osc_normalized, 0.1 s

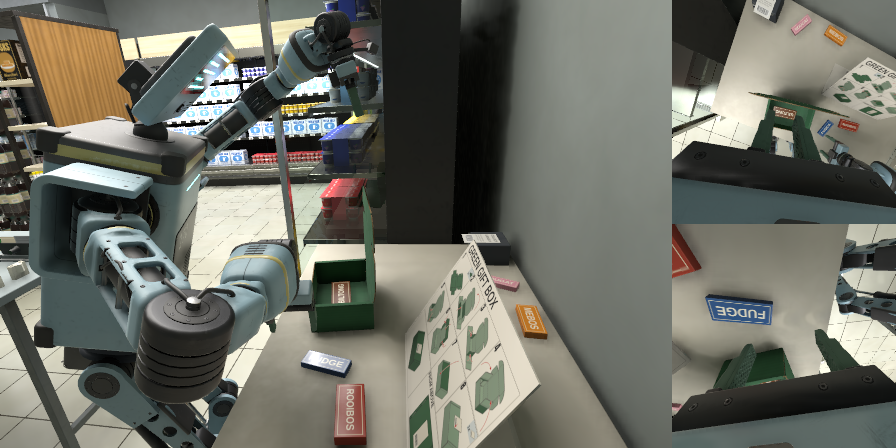R 331 -191 102, 6 26 -96, -97 22 0, 83. L 572 82 535, 25 -4 -97, -16 -99 0, 25. Base. Camera 338 -903 604, 14 93 -35, 98 -18 -7

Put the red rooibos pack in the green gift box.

[0.062, -0.139, -0.004, -0.063, 0.010, -0.005, -0.51, 0.000, 0.000, 0.000, 0.000, 0.000, 0.000, 0.54, 0.000, 0.000, 0.000]
